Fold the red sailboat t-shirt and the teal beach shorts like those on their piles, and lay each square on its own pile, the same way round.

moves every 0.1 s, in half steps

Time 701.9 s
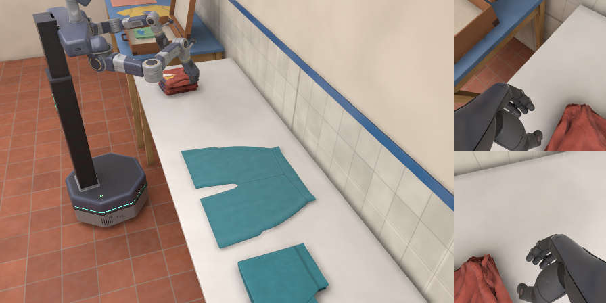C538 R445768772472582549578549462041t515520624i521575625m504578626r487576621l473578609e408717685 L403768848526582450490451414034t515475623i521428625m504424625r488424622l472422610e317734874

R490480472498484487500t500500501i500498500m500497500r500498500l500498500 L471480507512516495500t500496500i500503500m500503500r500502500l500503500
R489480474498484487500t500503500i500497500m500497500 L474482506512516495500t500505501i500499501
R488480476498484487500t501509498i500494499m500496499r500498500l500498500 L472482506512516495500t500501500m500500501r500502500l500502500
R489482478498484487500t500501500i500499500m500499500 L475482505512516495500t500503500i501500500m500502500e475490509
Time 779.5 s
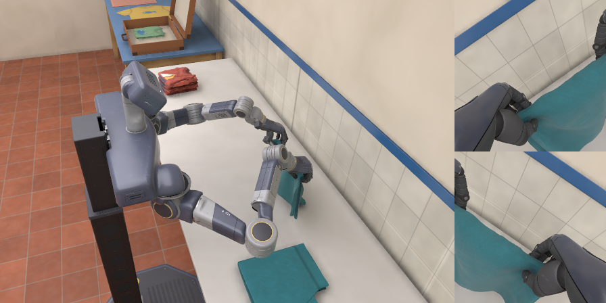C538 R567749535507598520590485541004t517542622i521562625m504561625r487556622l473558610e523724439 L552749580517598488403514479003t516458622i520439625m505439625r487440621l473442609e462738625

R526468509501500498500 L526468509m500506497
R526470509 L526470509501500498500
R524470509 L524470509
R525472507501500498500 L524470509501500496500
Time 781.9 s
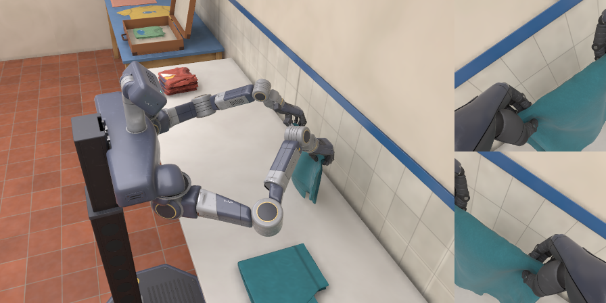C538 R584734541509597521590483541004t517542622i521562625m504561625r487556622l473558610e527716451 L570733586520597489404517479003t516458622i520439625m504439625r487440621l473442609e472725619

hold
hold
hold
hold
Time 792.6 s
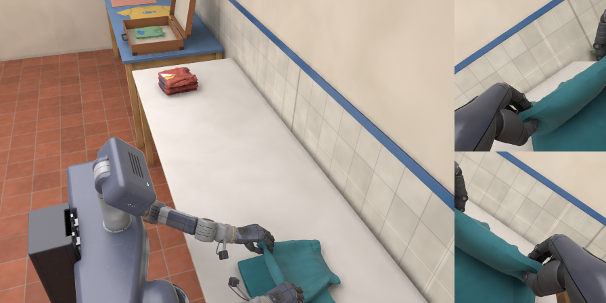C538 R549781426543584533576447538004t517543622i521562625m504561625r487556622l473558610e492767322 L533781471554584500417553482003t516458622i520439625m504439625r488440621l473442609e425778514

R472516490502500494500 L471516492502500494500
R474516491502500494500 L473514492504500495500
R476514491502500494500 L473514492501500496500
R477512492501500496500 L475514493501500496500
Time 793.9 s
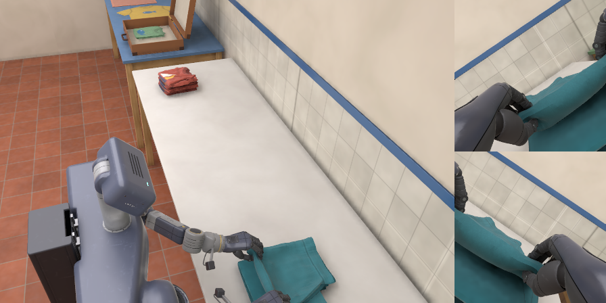C538 R541787423548581535572441537003t517543622i521562625m504561625r487556622l473557610e479769319 L525787468559581502421559483003t516458622i520439625m504439625r488440621l473442609e414777513

R489504496501500498500 L491504497501500498500
R487506495501500496500e494494494 L488506498501500496500
R487508493502502494500e499490491 L484508496501500496500
R486508493e499490491 L484508496501500496500
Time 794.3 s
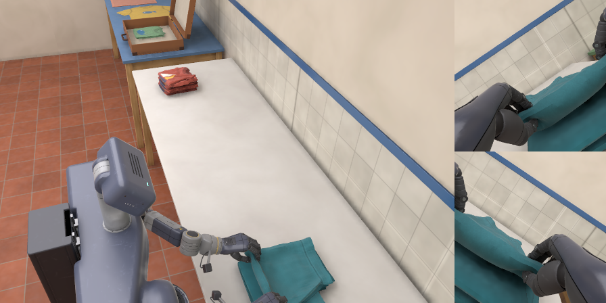C538 R538788422550579536571439536003t517543622i521562625m504561625r487556622l473557610e478768317 L523788467561579503422560484003t516458622i520439625m504439625r488440621l473442609e412777513

R485508495501500496500e499490491 L484508496501500496500
R485508495501500496500e501490492 L484508496501500496500
R487508495501500496500e503490491 L485508495501500496500
R489506496501500496500e507490492 L487506495501500496500e497494508
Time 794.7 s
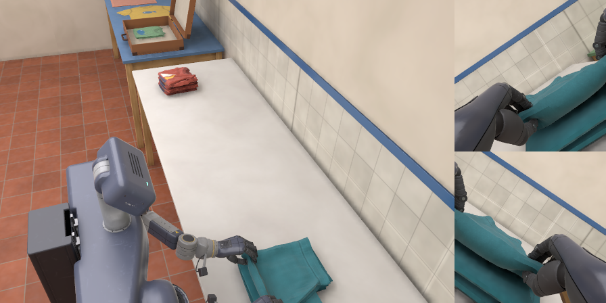C538 R536790421552577536569437535003t517543622i521562625m504561625r487556622l473557610e478766315 L520790467563578503424563485003t516458622i520439625m504439625r488440621l473442609e409775514

R491504497e508492494 L490504499e502492511
R492502497 L494502500501500498500e504496508
Le501498503
R498498499
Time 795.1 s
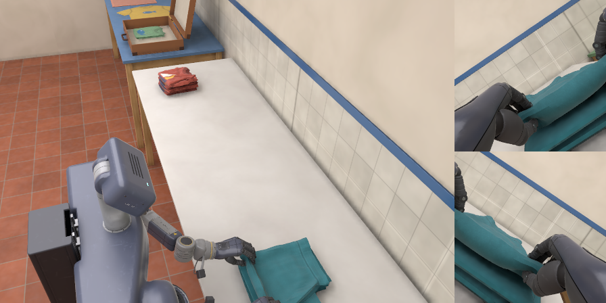C538 R535791421553577536569436535003t517543622i521562625m504561625r487556622l473557610e479765315 L519791466564577504425564485003t516458622i520439625m504439625r487440621l473442609e409774515

hold
hold
L498498499
R500498500t500515493 L500496500t501488495i500511496m500505498
R504494501t499506498i500491497m500495498r500501500l500502500e515494501 L504494501t501492498i500509498m500504499r500500501
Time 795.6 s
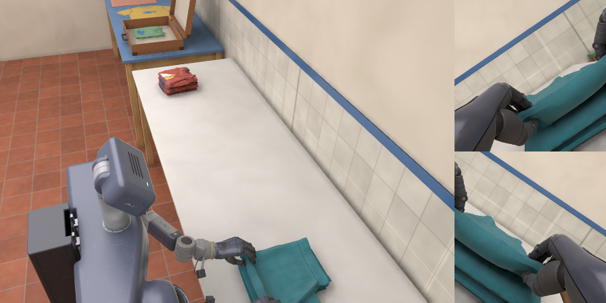C538 R535791421552577536569437535004t517542622i521562625m504561625r487556622l473558610e479765315 L519791466564577504425564485003t516458622i520439625m504439625r487440621l473442609e409774515

R506494502t498493502i500498500m500501500r500506500l500506500e521492501 L506494502t500493498i500508498m500503499
R504494501t498489502i500501500m500502500r500507500 L504494501t499500500i500504499m500501500r500498500l500497500
R504496501t498486502i500505500m500506500r500508500l500507500 L504496499t499510501i500497499m500496500r500495500l500492500
R503494503t499488501i500506500m500505500l500506500 L504496499t499513502i500495500m500495500r500494500l500492500
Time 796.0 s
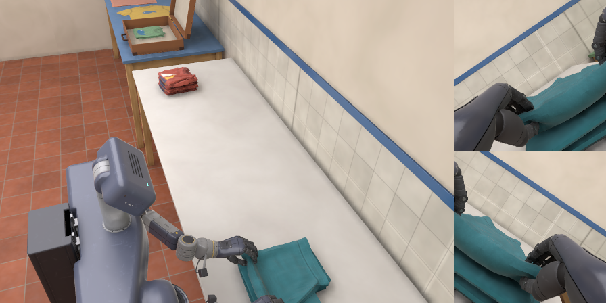C538 R536790422553577536569436535020t515529624i521564625m504565625r487564622l473565610e482764315 L521790467564577504425564485012t515465624i521439625m504437625r487437621l473437609e410775515

Rt500491500i500506500m500506500r500506500l500507500 L504496501t500513501i500492500m500494500r500494500l500491500
R501496503t500497500 L502496501t500510500i500493500m500495500r500495500l500493500
R499496502t500497500i500505500m500505500r500506500l500506500 L498496499t500507500i500494500m500494500r500494500l500493500
R494494500 L494494498i500496500l500495500
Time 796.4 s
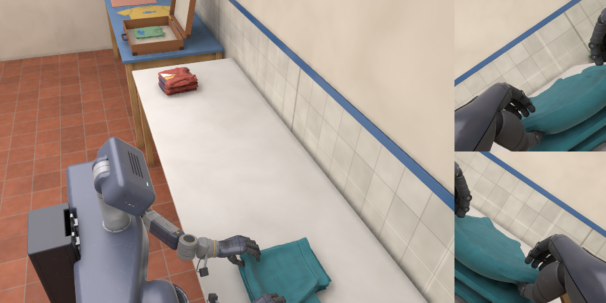C538 R537789422552577536569436535033t515523625i521571625m504571625r487571622l473573610e483765316 L521789467564577504425564485033t515478624i521430625m504430625r487429621l473427609e411775514

R489494496t500495500i500505500m500505500r500506500l500506500 L489494496t500505500i500494500m500494500r500494500l500494500
R483494494m500504500 L482494496499500502500
R479494493499500502500t500494500i500506500m500506500r501506500l500506500 L478494496499500504500t500505500i500494500m500494500r500494500l500494500
R480494491498500506500 L478496496498500506500
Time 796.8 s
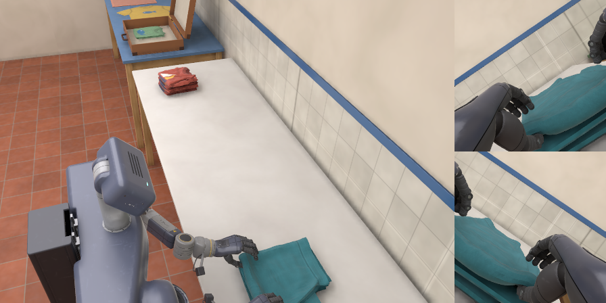C538 R533788421552578536570437535045t515517625i521577625m504577625r488577622l473579610e482764315 L518788466563578503423562484045t515483624i521423625m504423625r487423621l473421609e410774516

R479496488497500508500t500494500i500506500m500506500r500506500l500506500 L476496496498500506500t500506500i500495500m500494500r500494500l500495500
R477498487497500508500e511480487 L475496498497500508500m500496500l500496500
R479494486497500509500t500494500i500506500m500506500r500506500l500505499e515476486 L475494499497500509500t500506500i500494500m500494500r500494500
R482492485496500511500i500504500m500504500r500504500e511478487 L474492501496500511500m500496500l500497500
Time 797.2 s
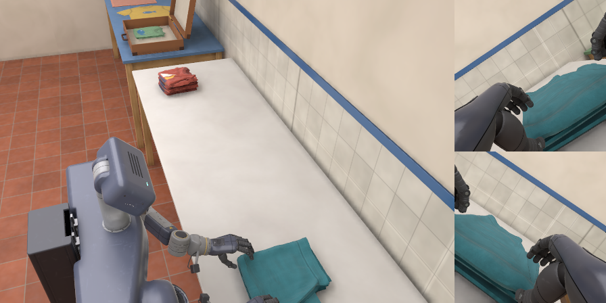C538 R529787418546582534574443536057t514511625i521583626m504583626r488584622l472585609e483760312 L512787465558582501420557483057t515489624i521417625m504417625r487416621l472416609e408772518

R483488483495500513500t501494500i500506500m500506500r500505500l501503500 L477488505497500514500t500506500i500494500m500494500r500494500l501496500
R485484482495500515500m500504500 L478482507496500516500m500496500r500496500
R490476480494500517500t500494500i500506500m500505500r500506500l500506499 L480476510494500517500t500506500i500494500m500495500r500495500l500495499
R495466477494500517500m500504500r500504500 L482468515494500517500m500496500l500496499
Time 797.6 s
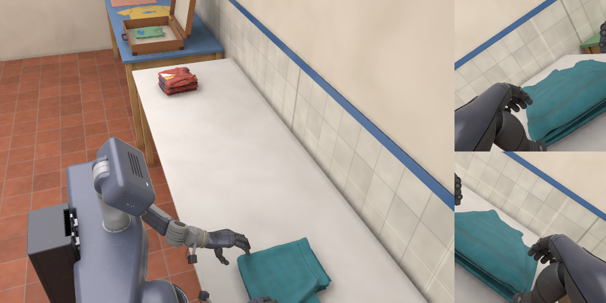C538 R526783414536588531580454538070t515504625i521590626m504589626r487590622l473591609e486754309 L508783467547588498413546481069t515495624i521411625m504411625r487410621l473410609e409770520

R495468483495498513500i500502500 L487470512495500513500l499496499
R496484492 L494484506m500499500r500499500
Ll500499500
hold
hold
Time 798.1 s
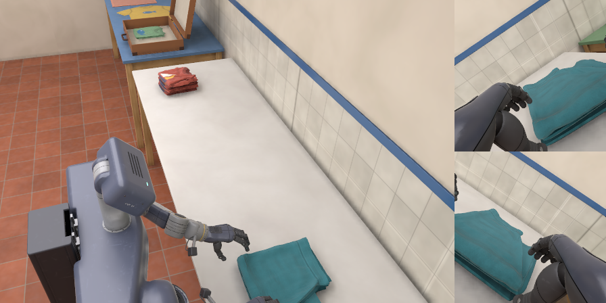C538 R526780412532590530582458540073t515502625i521591626m504591625r487591622l472593608e488748307 L507780469543590497411542480073t515497624i521409625m504409625r487409621l472407608e410769521

R498498499 L498496499
R498488499e502490501 L498488499e499492496
R498474499e502476501 L498476499e497476497
R498462499e502464501 L497464501e498464499
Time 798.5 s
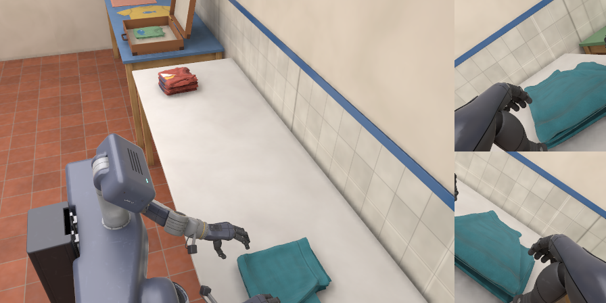C538 R526776412532590530582458540073t515502625i521591626m504591625r487591622l472593608e488746307 L507776469544590497411542480073t515497624i521409625m504409625r487409621l472407608e410767521

R497454501e504460501 L497454501e504464499
R497452501e506460502 L498450499e507466498
R498456499e504460501 L498456499e505464498
R498462499e500462500 L498462499e501462498
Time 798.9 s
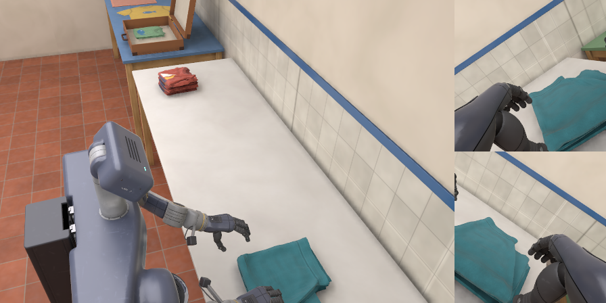C538 R526766412532590530582458540073t515502625i521591626m504591625r487591622l472593608e489737307 L506766469543590497411542480073t515497624i521409625m504409625r487409621l472407608e411759521

R498462499e499464502 L498462499e500462500
R498462499e499464502 L498462499500500500500e500462500
R498462499e500462500 L498462499e501462498
R498464499e500462500 L498462499e500460500
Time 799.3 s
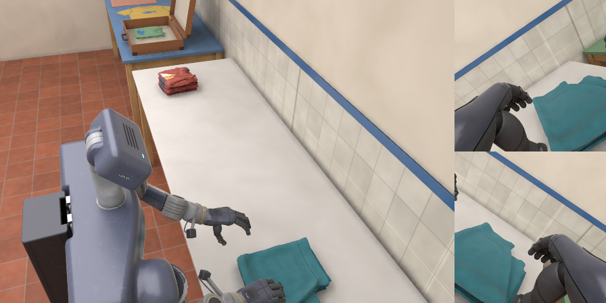C538 R526758412532590530582458540073t515502625i521591626m504591625r487591622l472593608e489729307 L506758469543590497411542480073t515497624i521409625m504409625r487409621l472407608e411751521

R498462499e500462500 L498462499e500460500
R497460501e500462500 L498462499e500460500
R497458501e502460501 L498458499e500460500
R498458499e502460501 L497458501e500460500
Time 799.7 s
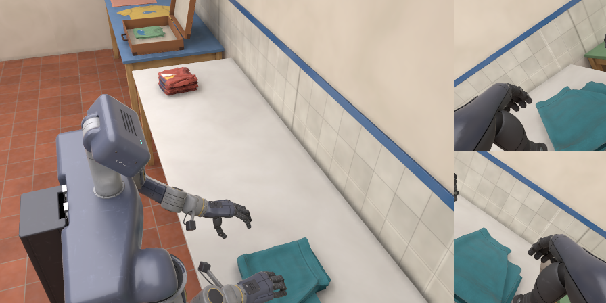C538 R526749412532590530582458540073t515502625i521591626m504591625r487591622l472593608e489720307 L506749469543590497411542480073t515497624i521409625m504409625r487409621l472407608e411742521

R498462499e500462500 L498462499e500462500
R498462499e500462500 L498462499e500462500
R498464499e497462501 L498464499e498460499
R498472499e494464500 L498472499e493456502
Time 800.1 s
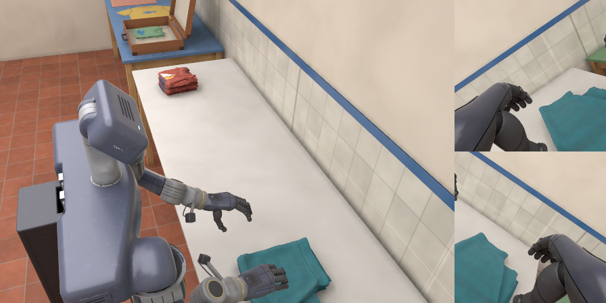C538 R526741412532590530582458540073t515502625i521591626m504591625r487591622l472593608e489711307 L507741469543590497411542480073t515497624i521409625m504409625r487409621l472407608e410733521

R498484499e496478501 L498484499e493470502
Re497494501
L497500501
hold
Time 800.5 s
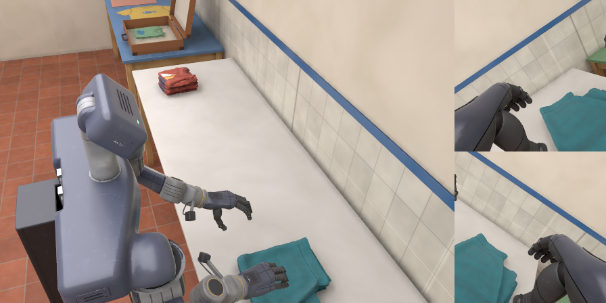C538 R526740412532590530582458540073t515502625i521591626m504591625r487591622l472593608e488709307 L507741469543590497411542480073t515497624i521409625m504409625r487409621l472407608e410729521

hold
hold
hold
hold
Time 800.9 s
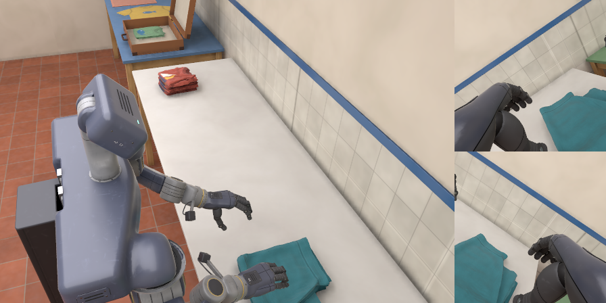C538 R526740412532590530582458540073t515502625i521591626m504591625r487591622l472593608e488709307 L506740469543590497411542480073t515497624i521409625m504409625r487409621l472407608e410729521

hold
hold
hold
hold
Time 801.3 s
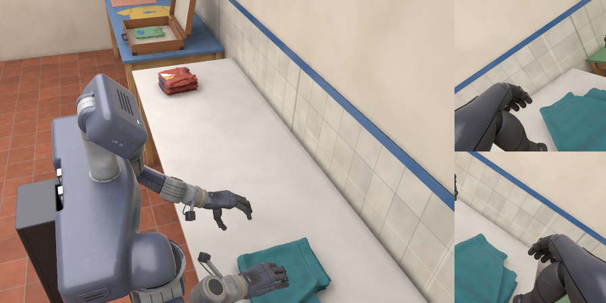C538 R526740412532590530582458540073t515502625i521591626m504591625r487591622l472593608e488709307 L507740469543590497411542480073t515497624i521409625m504409625r487409621l472407608e410729521

done
